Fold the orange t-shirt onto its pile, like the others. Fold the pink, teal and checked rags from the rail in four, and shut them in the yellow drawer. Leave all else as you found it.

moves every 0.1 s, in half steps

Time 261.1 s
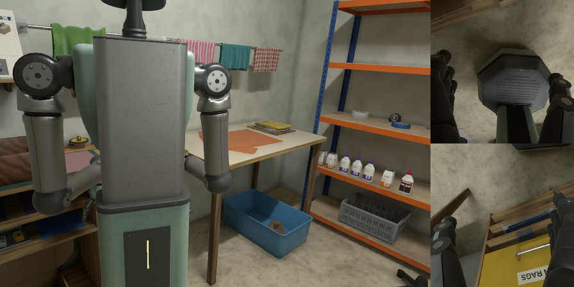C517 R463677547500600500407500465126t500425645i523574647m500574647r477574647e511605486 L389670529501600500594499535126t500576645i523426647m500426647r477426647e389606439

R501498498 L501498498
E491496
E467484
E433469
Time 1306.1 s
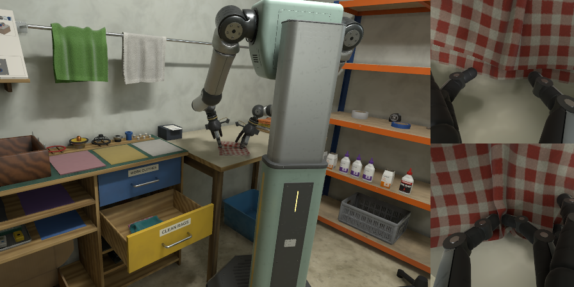C517 R550627662467594504494494600000t500488643i523578645m500506644r477581644e619548595 L516623665532595505507504400071t500546645i523400632m500457647r477400632e500542584

L501498496t500501500i500498498m500502500r500497497
L501498494500502500500t500498500m500502500
Lt500498500m500503500
L501498496t500492499i500499499m500512498r500498498
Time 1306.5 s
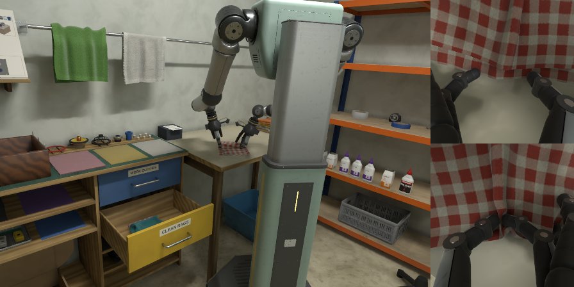C517 R550627662467594504494494600000t500488643i523578645m500506644r477581644e619548595 L516622664532595505506504400063t500543645i523401632m500463646r477401632e500543584

L501498496t500498500i500496497m500502500r500496497
L501498496498502500500t500497500m500500501
L503500496m500501501
L503498496t500493499i500500499m500511498r500500499
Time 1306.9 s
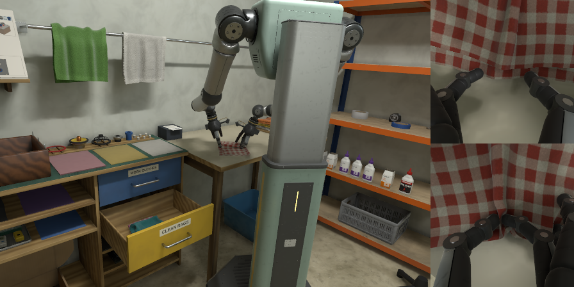C517 R550627663467594503494494600000t500488643i523578645m500506644r477581644e619548595 L516623664532595504505503400055t500540645i523398630m500467647r477398630e500542584

Lt500498500i500499499m500501500r500499499
L501500496t500496500
L501502496m500496501
L500504498t500497500
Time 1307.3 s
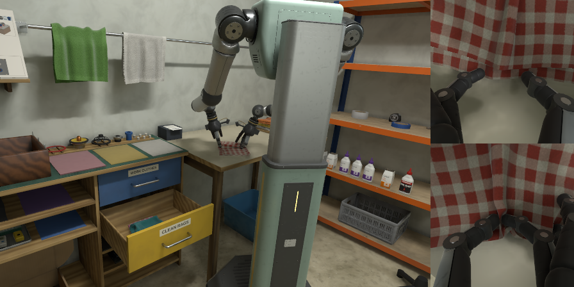C517 R550627662467594504494494600000t500488643i523578645m500506644r477581644e619548595 L516623663532595504505503400050t500536645i523397629m500468647r477397629e500543584

L500506498t500499500
L500506498500502500500t500499500
L501508496t500499500
hold
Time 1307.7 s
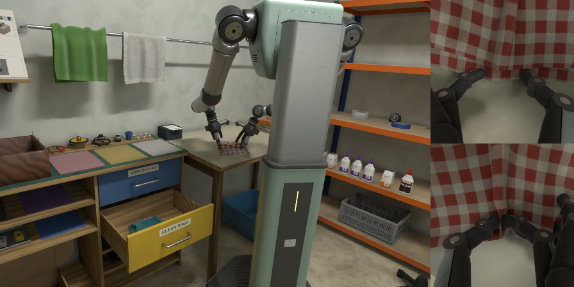C517 R550627663467594503494494600000t500488643i523578645m500506644r477581644e619548595 L516625663532595504504503400049t500535645i523397629m500468647r477397629e500543584

hold
hold
L502500498
hold
L502502498
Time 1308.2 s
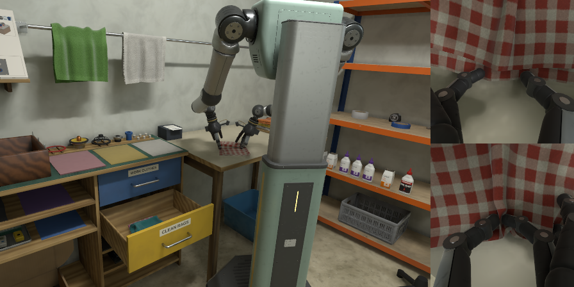C517 R550627662467594504494494600000t500488643i523578645m500506644r477581644e619548595 L516625663532595504504503400049t500534645i523397629m500468647r477397629e500543584

L502504500
L502504500
hold
Rt500513494 L502502498
L502502498500500500500t500498500
